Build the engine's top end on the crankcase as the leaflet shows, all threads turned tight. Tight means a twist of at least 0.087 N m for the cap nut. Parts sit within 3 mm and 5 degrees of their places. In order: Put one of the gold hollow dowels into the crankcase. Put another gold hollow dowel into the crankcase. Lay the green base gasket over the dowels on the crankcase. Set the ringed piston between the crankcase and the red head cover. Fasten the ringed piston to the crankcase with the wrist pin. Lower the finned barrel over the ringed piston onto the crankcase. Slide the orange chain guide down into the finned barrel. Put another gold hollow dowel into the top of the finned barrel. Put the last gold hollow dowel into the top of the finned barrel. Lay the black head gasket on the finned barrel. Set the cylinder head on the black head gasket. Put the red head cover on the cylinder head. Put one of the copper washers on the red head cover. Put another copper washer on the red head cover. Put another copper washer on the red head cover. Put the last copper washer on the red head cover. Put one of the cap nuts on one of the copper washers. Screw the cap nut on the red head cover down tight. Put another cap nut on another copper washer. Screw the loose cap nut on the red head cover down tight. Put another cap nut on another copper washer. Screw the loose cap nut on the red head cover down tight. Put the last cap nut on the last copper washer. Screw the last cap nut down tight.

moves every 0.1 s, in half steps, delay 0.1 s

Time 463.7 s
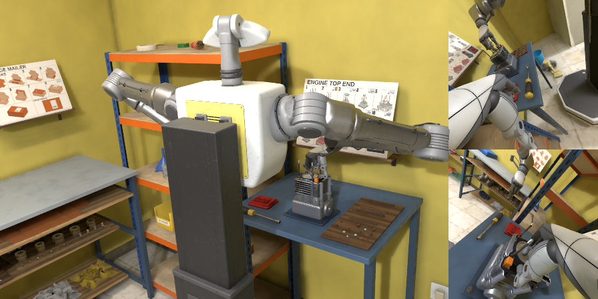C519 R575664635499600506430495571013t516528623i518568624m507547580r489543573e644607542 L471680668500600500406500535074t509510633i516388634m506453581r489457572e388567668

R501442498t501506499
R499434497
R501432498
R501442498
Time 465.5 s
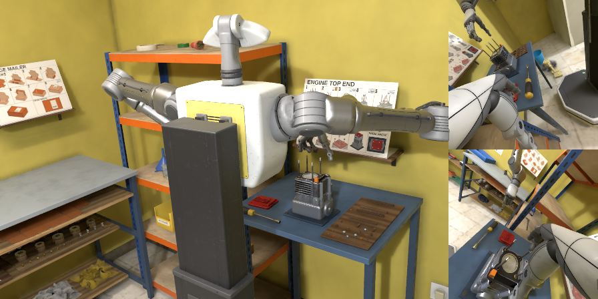C519 R575644635499600506430495571104t507478626i520631619m504623621r486608623e647594544 L470680668500600500406500535074t509510633i516388634m506453581r489457572e388566668

Rm502510494r503517492
Rt498478488r501509493
hold
Rm500501500
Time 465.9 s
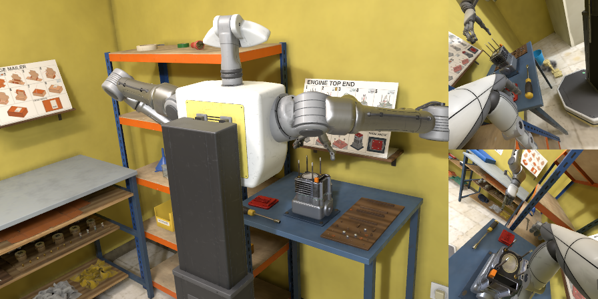C519 R575644635499600506430495571104t506470624i524642612m506642612r489641610e647594544 L470680668500600500406500535074t509510633i516388634m506453581r489457572e388567668

hold
R501502504t501508507i500496503m500497503r500497503
R505510523500498500500t501510510i500493507m500493507r500493507
R508520547i500490509m500490509r500490510
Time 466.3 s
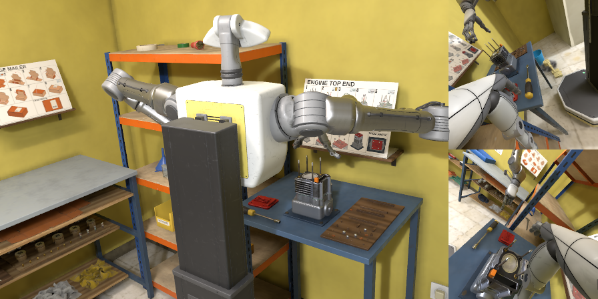C519 R576644636499600506430495571104t506464618i524640614m506641614r488642610e646594546 L470680668500600500406500535074t509510633i516388634m506453581r489457572e388567668

R512530573498498499500t501508505i500489510m500489510r500489510
R514538587498496499500t501508502i500489509m500489509r500489509
R515548589498496499500t501504501i500489508m500489508r500489508
R515556583499496497500t501505502i500495504m500495504r500495504
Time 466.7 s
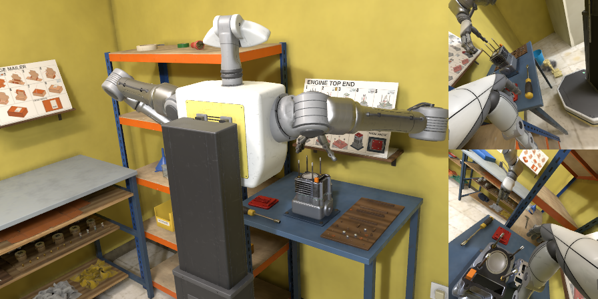C519 R578652653498600503428496569104t507475626i524627626m506628626r489628622e642599561 L470680668500600500406500535074t509510633i516388634m506453581r489457572e388567668

R514564574t500504502i500497502r500496503
R511572569501498498500t499497499i500498501m500500499
R512580567501496498500t499494497m500499501
R511582563501496498500t500498499m500498502
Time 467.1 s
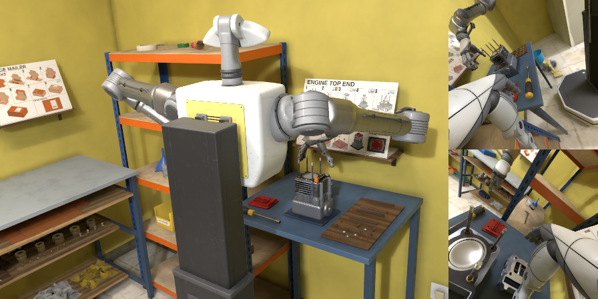C519 R581668670499600501426498567104t507477627i524622629m506624628r489623626e634606576 L470680668500600500406500535074t509510633i516388634m506453581r489457572e388566668

R511580558501498498500t500503500m500498502
R509566549501498498500
R507544532501498498500t501504501
R503524516t500501500i500499500m500499500e479506525
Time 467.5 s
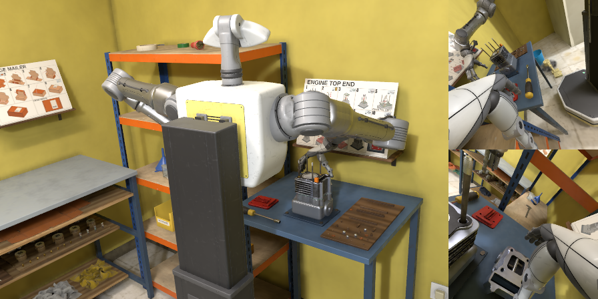C519 R583684683499600500424500565104t507479627i524622629m506622630r489623626e624613586 L470680668500600500406500535074t509510633i516388634m506453581r489457572e388566668

R503510505t500505502i500496502m500497501
R504502501t500501500i501501499m501500500
R501502498t500504501i501500500m500499500
Rt500499500i500502500m500501500
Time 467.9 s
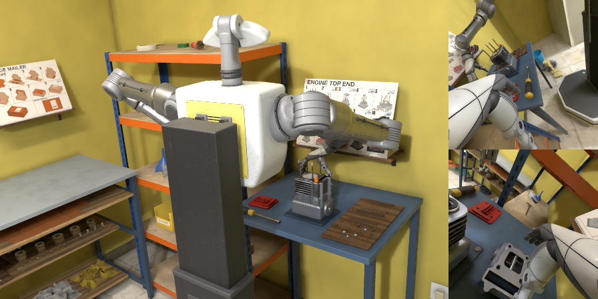C519 R584686685500600500424500565104t508482628i525620630m507621630r489623626e623613587 L470680668500600500406500535074t509510633i516388634m506453581r489457572e388566668

Rt500499500m500501500
R501498498
hold
hold
R497510491
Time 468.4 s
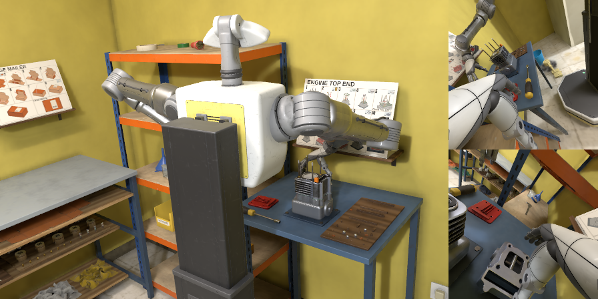C519 R584686685500600500424500565104t508481628i525621630m507622630r489623626e623613587 L470680668500600500406500535074t509510633i516388634m506453581r489457572e388566668

R494522485
R494528485500498500500
R494528487
R495526490
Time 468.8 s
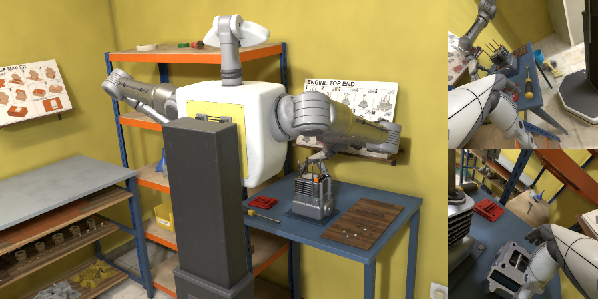C519 R583692683500600500423500564104t508481628i525621630m507622630r489623626e622617586 L470680668500600500406500535074t509510633i516388634m506453581r489457572e388566668

R498524493
R499520496
R499516496
R499508496
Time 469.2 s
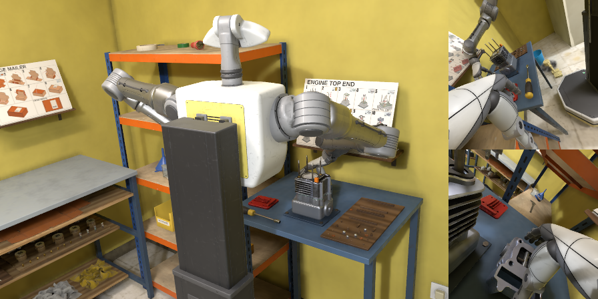C519 R582697682500600500423500564104t508481628i525621630m507622630r489623626e620619586 L470680668500600500406500535074t509510633i516388634m506453581r489457572e388566668

hold
hold
Rt500502501i500496502m500498501r500498501
Rt501505503i500493504m500495503r500495503
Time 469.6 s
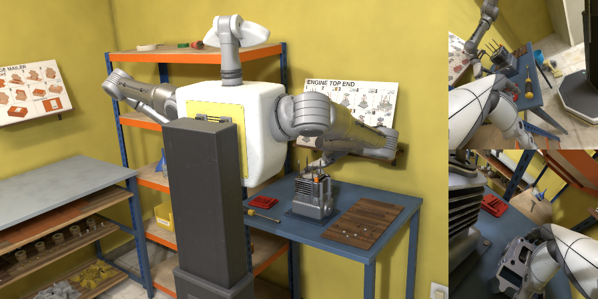C519 R582698682500600500423500564104t508481628i524621630m507621630r489622626e620620586 L470680668500600500406500535074t509510633i516388634m506453581r489457572e388566668

Rm500495503r500495503
Rt500505503i500493503m500495503r500495503
Rt500504502i500497500m500495502r500495503
Rt500499499i500498500m500495502r500495502
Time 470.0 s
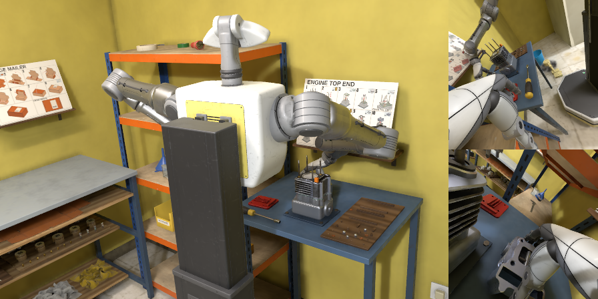C519 R582698682500600500423500564104t508484631i525616633m507615634r489616630e620620586 L470680668500600500406500535074t509510633i516388634m506453581r489457572e388566668

Rt499489494m500495501r500495501
Ri500501500m500496501r500495500
Rt499497499m500499500
Rt501516505i500496501m500497500r500498501
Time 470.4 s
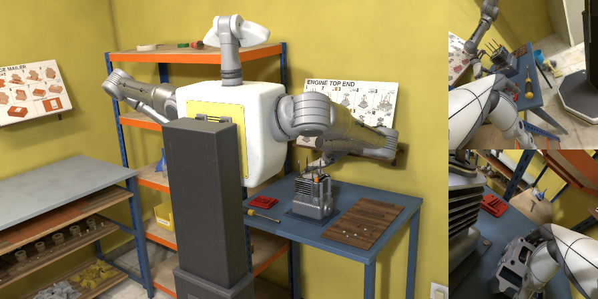C519 R582698682500600500423500564104t507477627i525617633m507611635r489611631e620620586 L470680668500600500406500535074t509510633i516388634m506453581r489457572e388566668

Rt501525507i500490503m500495501r500496501
Rt500528505i500487503m500493501r500495501
Rt499521503m500492501r500496501
Rt499520503i499488503m500491500r500495501
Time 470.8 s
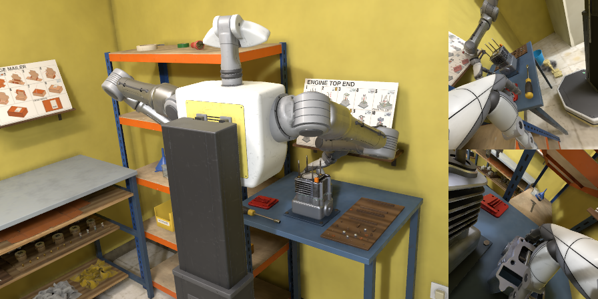C519 R582698682500600500423500564104t509489631i525613633m507611635r489611631e620620586 L470680668500600500406500535074t509510633i516388634m506453581r489457572e388566668

Rt499519503r500494501
Rt499519503m500491501
Rt499520503
Rt499520503
Rt499520503i500490503
R501498496t499520503
R501490496t499520503
R501480496t498520503i499488503
R501470498t498520503i499489503
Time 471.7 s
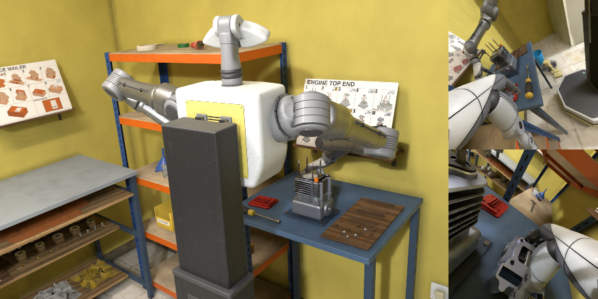C519 R582697682500600500423500564104t509489632i525613634m507611636r489611631e621619586 L470680668500600500406500535074t509510633i516388634m506453581r489457572e388566668

R499466497t498520503
R499468497t498520503i500492502
R499472497t498521503
R499474497t498520502
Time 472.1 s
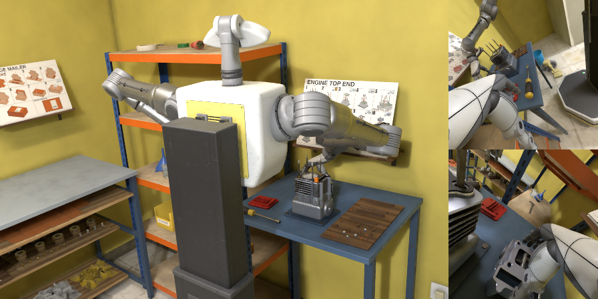C519 R582691682500600501423499564092t510498634i524607636m507606636r489606632e623616585 L470680668500600500406500535074t509510633i516388634m506453581r489457572e388566668

Rt500520502i500489502m500488499
R501504498t499516501i500487501m500489499r500499500
R501506498t499494499i500503499m500501499r500501499
Rt499492498i500505498m500503500r500498499
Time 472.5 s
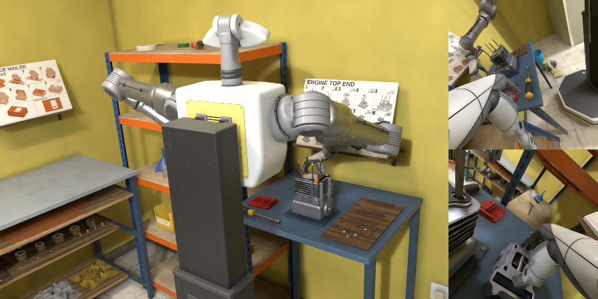C519 R582690682500600500423500564063t513516636i524595637m507595635r489605632e623616585 L470680668500600500406500535074t509510633i516388634m506453581r489457572e388566668

Ri500503498m500501500r500497499
Rt500500499i500498499m500495500r500495500
Rt501504500i500495500r500494500
Rt501505500i500494500m500495500r500494500
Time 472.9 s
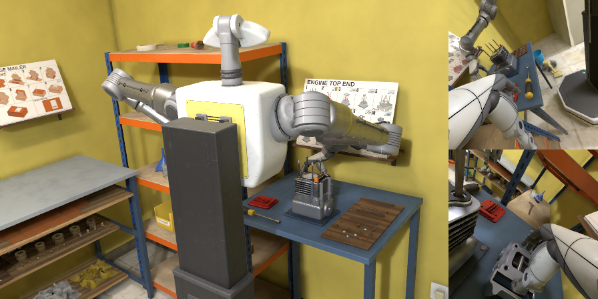C519 R582690682500600500423500564072t512509634i524599635m507595635r489600631e623616585 L470680668500600500406500535074t509510633i516388634m506453581r489457572e388566668

Rt501505500m500495500r500495500
Rt501504500i500495500m500495500r500494500
Rt501504500i500494500m500495500r500494500
Rm500495500r500495500
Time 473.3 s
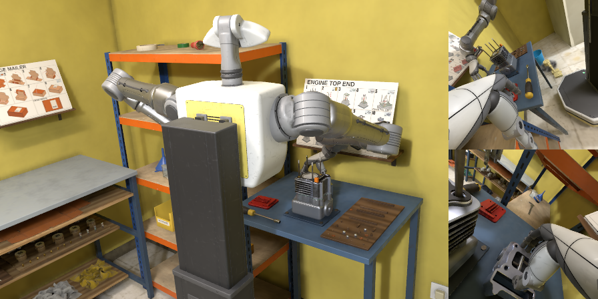C519 R582691682500600500423500564060t513514634i524591635m507589635r489593631e623616585 L470680668500600500406500535074t509510633i516388634m506453581r489457572e388566668

Rt501503500i500495500m500495500r500495500
Rt500503500i500495500m500495500r500495500
Rt501503500i500495500m500495500r500495500
Rt500503500i500495500m500495500r500495500
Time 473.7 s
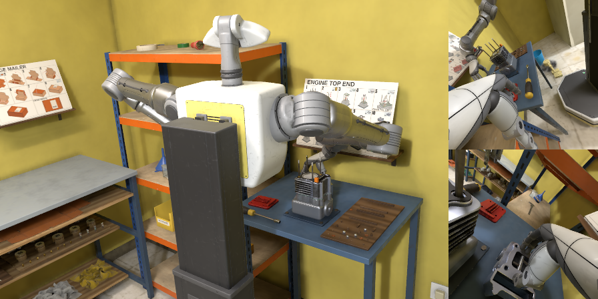C519 R582691682500600500423500564050t513518634i524585635m507583635r489587631e623616585 L470680668500600500406500535074t509510633i516388634m506453581r489457572e388566668

Rt501503500i500495500m500495500r500495500
Rt501503500i500495500m500495500r500495500
Rt501503500i500496500m500495500r500495500
Rt501503500i500496500m500495500r500495500
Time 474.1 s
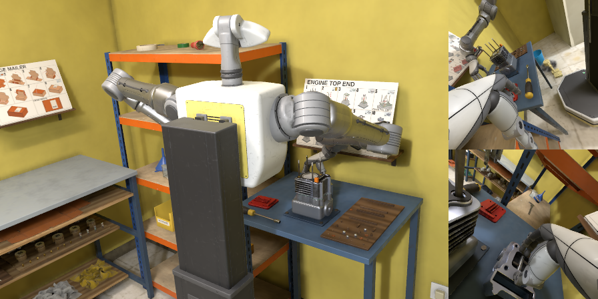C519 R582691682500600500423500564040t514521634i524579635m507576635r489581631e623616585 L470680668500600500406500535074t509510633i516388634m506453581r489457572e388566668

Rt500503500i501496500m500495500r500495500
Rt501503500i501496500m500495500r500495500
Rt500503500i500496500m500495500r500495500
Rt501503500i500496500m500495500r500496500
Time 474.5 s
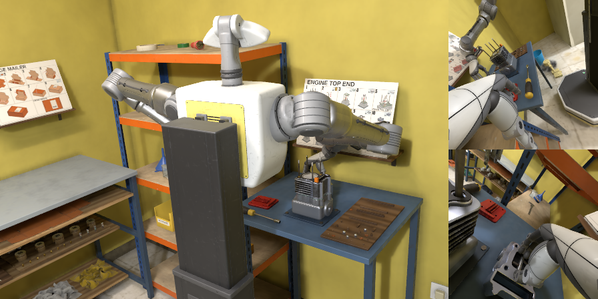C519 R582691682500600500423500564032t514524634i525574635m507570635r489574631e623616585 L470680668500600500406500535074t509510633i516388634m506453581r489457572e388566668

Rt500503500i500496500m500495500r500496500
Rt501504500i500496500m500495500r500496500
Ri500495500m500495500r500496500
Rt501504500i500495500m500495500r500496500
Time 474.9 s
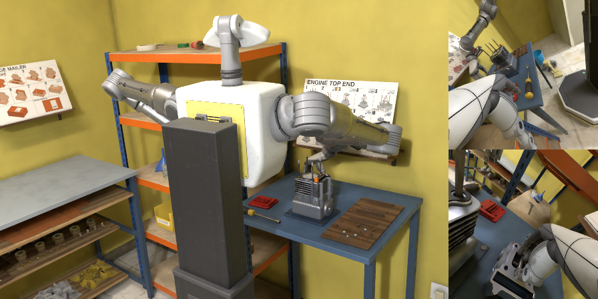C519 R582691682500600500423500564022t515528634i525569635m507564635r489569631e623616585 L470680668500600500406500535074t509510633i516388634m506453581r489457572e388566668

Rt501503501i500495500m500495500r500496500
Rt501504501i500495500m500495500r500496500
Rt501504500i500495500m500494500r500495500
Rt501506500i500495500r500495500
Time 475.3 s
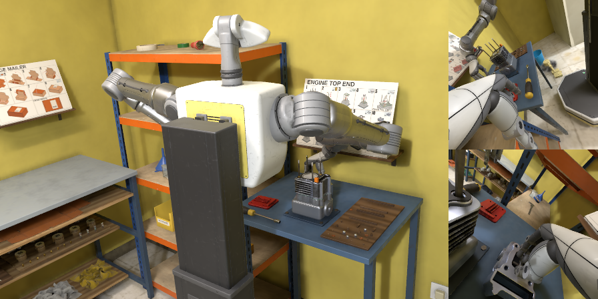C519 R582691682500600500423500564013t515532635i525564635m507559636r489565631e623616585 L470680668500600500406500535074t509510633i516388634m506453581r489457572e388566668

Rt501506500i500495500r500495500
Rt501505500i500495500r500495500
Rt501505500i500495500r500495500
R501492496t501505500r500496500
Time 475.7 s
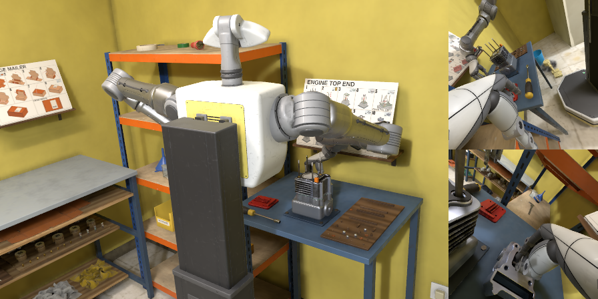C519 R582691682500600500423500564001t517539634i525557636m507555636r489558631e623616585 L470680668500600500406500535074t509510633i516388634m506453581r489457572e388566668

R502486494t501505500
R504486495t500498500i500507500m500507500r500506500
Rt499494500i500511500m500510500r500508500
R499496496t498490500i500515501m500512500r500511500
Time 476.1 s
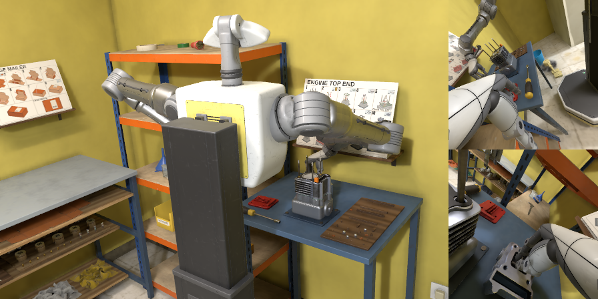C519 R583689682500600500423500564005t517540634i525560636m507561635r489561631e624615585 L470680668500600500406500535074t509510633i516388634m506453581r489457572e388566668

Rt498489500i500512500m500512500r500512500
Rt498489500i500511500m500512500r500513500
R501498498t498489499i500510499m500512500r500513500
Rt498489500i500511500m500511500r500512500
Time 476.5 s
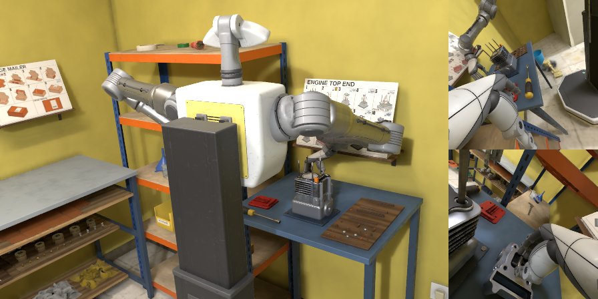C519 R583688682500600500423500564033t515527634i525575636m507575635r489576631e624615585 L470680668500600500406500535074t509510633i516388634m506453581r489457572e388566668

Rt498488500i500511500m500511500r500511500
Rt498488500i500511500m500511500r500511500
Rt498488500i500511500m500511500r500511500
Rt498489500i500511500m500511500r500511500
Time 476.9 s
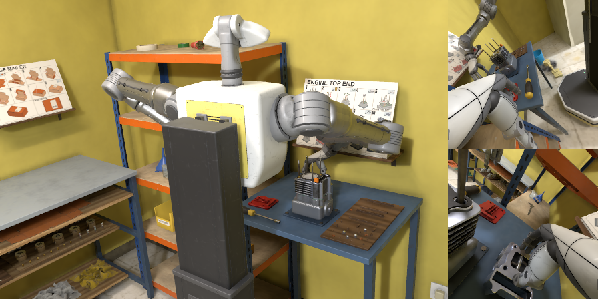C519 R583688682500600500423500564061t512512634i525589636m507589635r489590631e624615585 L470680668500600500406500535074t509510633i516388634m506453581r489457572e388566668

Rt498489500i500511500m500511500r500511500
Rt498489500i500511500m500511500r500511500
Rt498489499i500511500m500511500r500511500
Rt498489499i500511500m500511500r500510500
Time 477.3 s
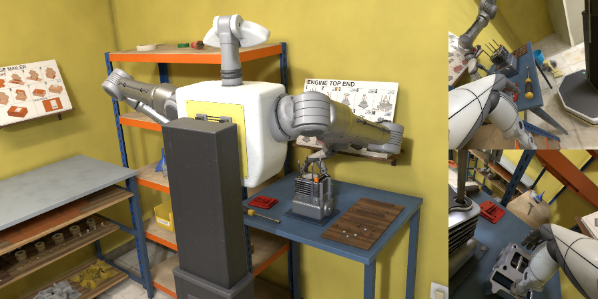C519 R583688682500600500423500564089t510498634i525604636m507603636r489604631e624615585 L470680668500600500406500535074t509510633i516388634m506453581r489457572e388566668

Rt498489498i500510498m500511499r500511499
Rt499489496i500510496m500511497r500511497
Rt499489495i500511495m500511495r500511495
Rt499492495r500508496
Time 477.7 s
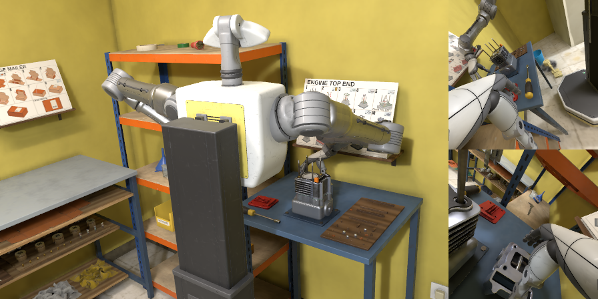C519 R583688682500600500423500564104t508484630i525617632m507617633r489618629e624615585 L470680668500600500406500535074t509510633i516388634m506453581r489457572e388566668

Rm500505497
hold
hold
Rt500500499
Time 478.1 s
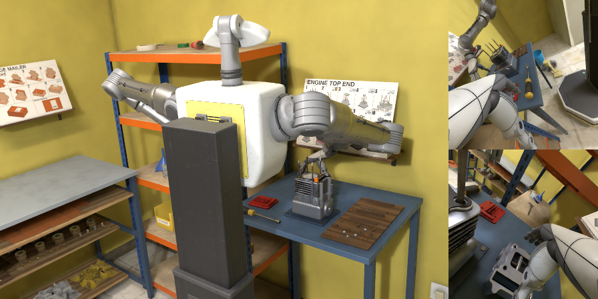C519 R583688682500600500423500564104t508480628i525622630m507622630r489622627e624615585 L470680668500600500406500535074t509510633i516388634m506453581r489457572e388566668

hold
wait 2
R499508496
R499520496
R501526496
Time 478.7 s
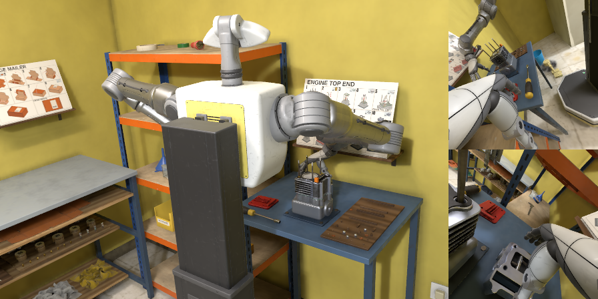C519 R583689682500600500423500564104t508481628i525622630m507622630r489622627e624616585 L470680668500600500406500535074t509510633i516388634m506453581r489457572e388566668

R501524496
R499522497
R499520497
R501512496
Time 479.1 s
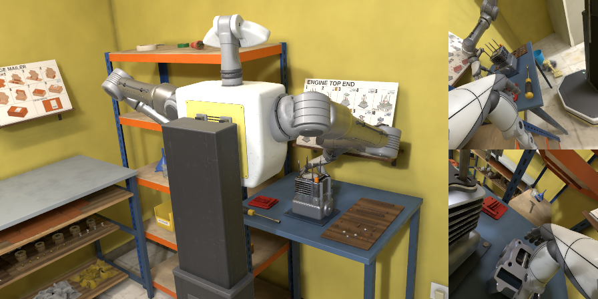C519 R583696682500600500423500564104t508481628i525622630m507622630r489622627e621619585 L470680668500600500406500535074t509510633i516388634m506453581r489457572e388566668

hold
hold
Rt500502501i499495502m500498501r500497501
R499498497t501506503i499492504m500495503r500494503
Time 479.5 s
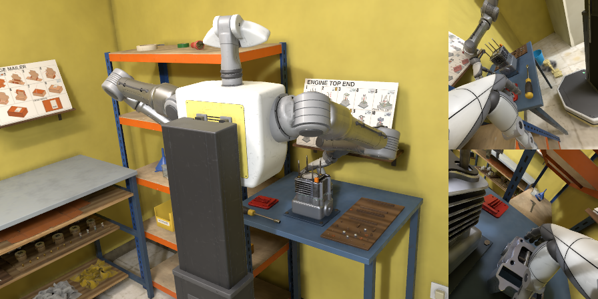C519 R583697681500600500423500564104t508481628i525621631m507622630r489622627e621620585 L470680668500600500406500535074t509510633i516388634m506453581r489457572e388566668

hold
Rt500505503i500494503m500495503r500496503
Ri500499500m500495503r500496502
Rt500501501m500495502r500495502
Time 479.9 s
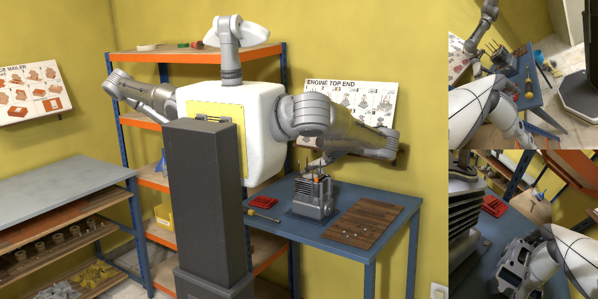C519 R582697682500600500423500564104t508485631i525616633m507615634r489616630e621620585 L470680668500600500406500535074t509510633i516388634m506453581r489457572e388566668

Rt500498498m500495501r500494501
Rt500498498m500495500
Rt500501500m500501500r500499500
Rt500514504i500493502m500498501r500498501
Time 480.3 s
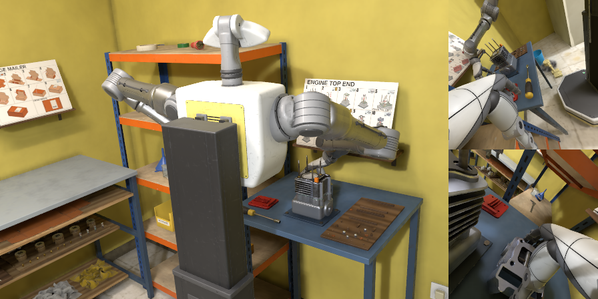C519 R582697682500600500423500564104t508485630i525616633m507612635r489611631e621620585 L470680668500600500406500535074t509510633i516388634m506453581r489457572e388566668

Rt500527505i500486504m500494501r500496501
Rt501535504i499481504m500490501r500494501
Rt500533503m500490501
Rt500532503i499481504m500489501r500493501
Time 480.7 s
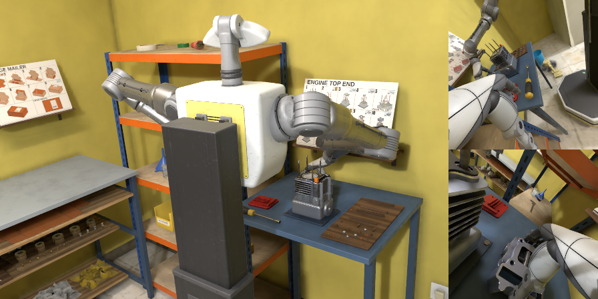C519 R583697681500600500423500564104t509490632i525612634m507612635r489612631e621620585 L470680668500600500406500535074t509510633i516388634m506453581r489457572e388566668

Rt500532503
Rt500533503i499483504
Rt500533503
Rt500533503
R499496497t500533503
R499492497t500533503
R499488497t499533503
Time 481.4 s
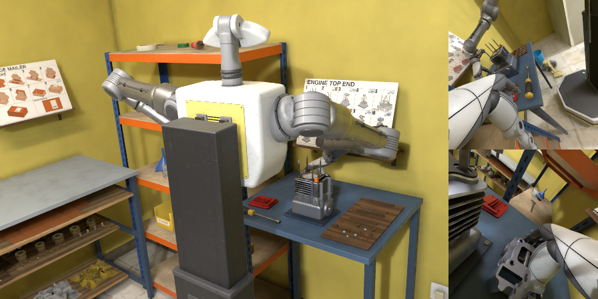C519 R583696681500600500423501564104t509489632i525613634m507612635r489612631e621619585 L470680668500600500406500535074t509510633i516388634m506453581r489457572e388566668

R499486497t499533503
R499482497t499533503
R499480497t499533503
Rt499533503r500492502
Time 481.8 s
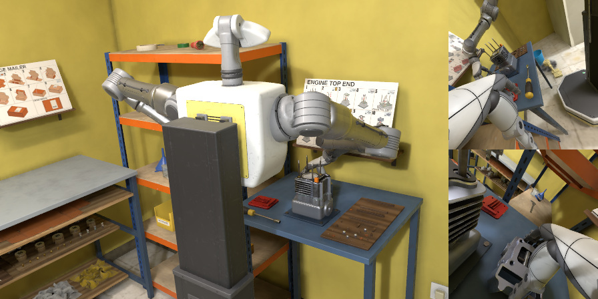C519 R583695681500600500423500564104t509489632i525613634m507612635r489612631e622619585 L470680668500600500406500535074t509510633i516388634m506453581r489457572e388566668

R501484498t499533503
Rt499533503
Rt499533503r500493501
R499490496t499533503
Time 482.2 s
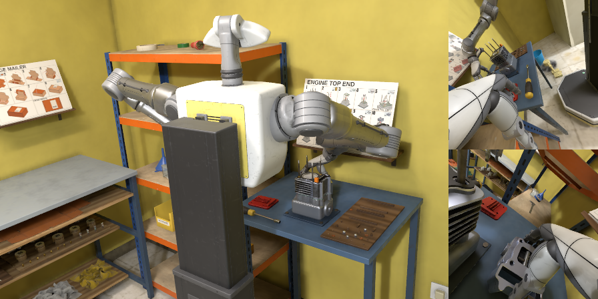C519 R583694682500600500423500564104t509489632i525613634m507612635r489612631e622618585 L470680668500600500406500535074t509510633i516388634m506453581r489457572e388566668

Rt499533503
Rt499533503
Rt499532503
R499490497t498532503
R497478495t498532503
R497464491t498532503
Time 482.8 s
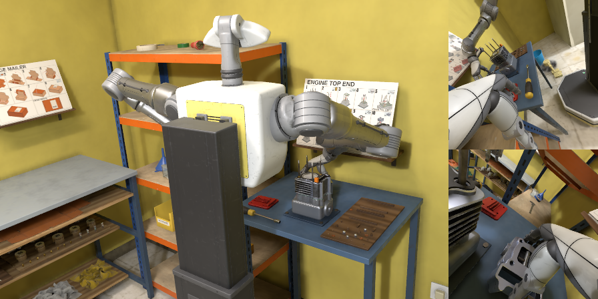C519 R583693681500600500423500564104t509489632i525613634m507612635r489612631e623618585 L470680668500600500406500535074t509510633i516388634m506453581r489457572e388566668

R498452487t498532503
R498444487t498532502e518472497
R497440489t498532502e518468497
R498438487t498532502r500492502e518470497
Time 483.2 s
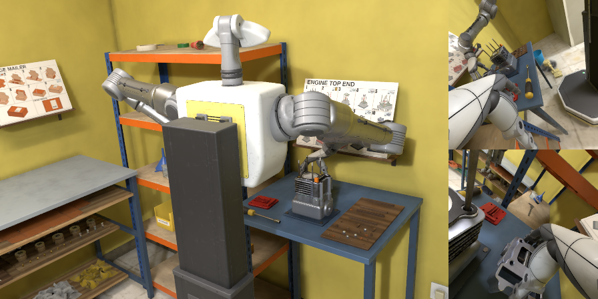C519 R582684680500600500423500564104t509490632i525614634m507612635r489612631e627612582 L470680668500600500406500535074t509510633i516388634m506453581r489457572e388566668

R496436486t498531502i499481504m499488501e516472495
R497434484t498530502m499487501e516468495
R497432484t498530502e516466497
R497428484t497530502r501492502e516464497
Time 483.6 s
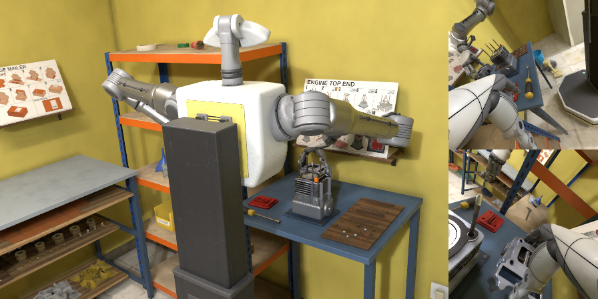C519 R581671677500600500423500564104t509490633i525614634m507613636r489613631e631605580 L470680668500600500406500535074t509510633i516388634m506453581r489457572e388566668

R495428484t497530502e516462497
R495426484t497530502e514464496
R497428484t497530502e512464495
R497426484t497530502e511462497
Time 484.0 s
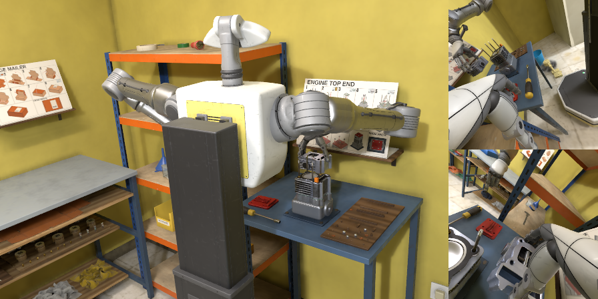C519 R581659675500600500423500564104t509490633i525614634m507613636r489613632e634600579 L470680668500600500406500535074t509510633i516388634m506453581r489457572e388566668

R497426484t497530502e512460495
R495428482t497530502m500487501e509464497
R497430482t497530502r500492501e508466496
R494436479t497530502e509466492
